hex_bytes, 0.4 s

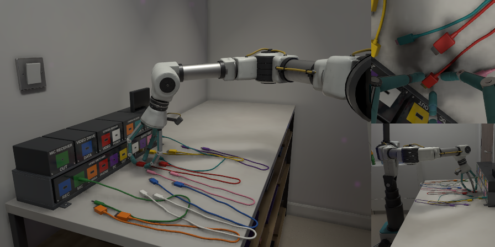R -151 375 943, -31 94 15, -23 8 -97, 33, tips 0 -23 199, 19 11 199, -21 11 200. Base. Camera 393, 0 25 97, 100 1 0

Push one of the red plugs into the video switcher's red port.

81E80684B800800800E1B8008537FA7BB7D57FB8487D97FE800800800
